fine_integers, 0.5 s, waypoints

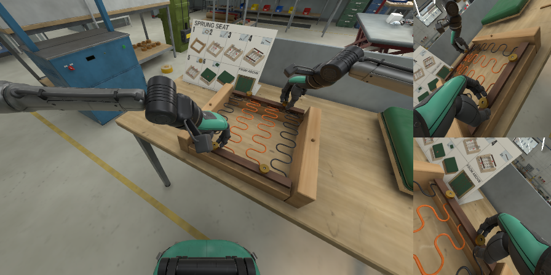R 635 -318 82, 3 -1 -100, 100 -7 3, 27, tips 14 25 124, 24 68 125, 6 68 125, -10 40 61, -22 40 55. L 423 -23 83, 1 -2 -100, -56 83 -3, 28, tips 15 -25 124, 24 -68 125, 6 -69 125, -10 -41 59, -22 -41 54. Base. Head 0 38. Camera 176 0 415, 64 0 -77, 0 -100 0
63514,-31832,8195,22829,21176,189,2740,1402,2534,12436,2382,6752,12521,648,6795,12500,-1021,4028,6104,-2188,4023,5483,42277,-2325,8280,-9109,30017,-424,2787,1540,-2531,12400,2385,-6781,12516,606,-6854,12536,-1030,-4113,5927,-2232,-4057,5371,0,0,0,5,6619

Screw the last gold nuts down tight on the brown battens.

63677,-32103,8256,11640,29061,426,2773,1432,2563,12438,2380,6789,12520,652,6806,12497,-1017,4029,6482,-2078,3907,5882,42430,-2474,8275,-21190,22931,-307,2838,1508,-2511,12383,2385,-6765,12518,655,-6809,12489,-1023,-4088,6430,-2058,-3892,5921,-3,0,1,-4,6619
